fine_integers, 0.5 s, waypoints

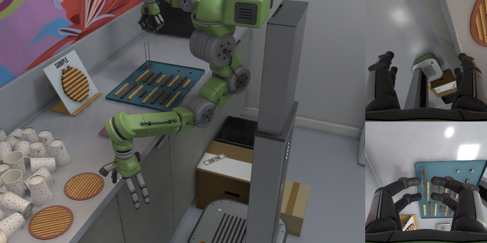R 650 -433 199, -1 0 -100, -100 0 1, 18, tips 18 -17 131, 18 17 131, -18 17 131, -18 -17 130. L 252 516 43, 0 0 -100, 87 -50 0, 126, tips 18 74 147, 18 -74 147, -18 -74 147, -18 74 147. Base. Camera -304 1287 940, 35 -75 -56, -92 -40 -3
65037,-43294,19887,22166,-22206,-92,1767,1842,-1681,13063,1842,1686,13065,-1842,1687,13065,-1842,-1712,13040,25216,51649,4297,27180,15738,-33,12610,1842,7400,14657,1842,-7407,14654,-1842,-7407,14654,-1842,7407,14654,0,0,0

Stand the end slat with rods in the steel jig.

64901,-43235,19984,22176,-22215,-75,1775,1842,-1737,13101,1842,1594,13055,-1842,1594,13055,-1842,-1737,13088,25157,51620,4230,27176,15736,-15,12610,1842,7400,14657,1842,-7407,14654,-1842,-7407,14654,-1842,7408,14654,923,-3,35
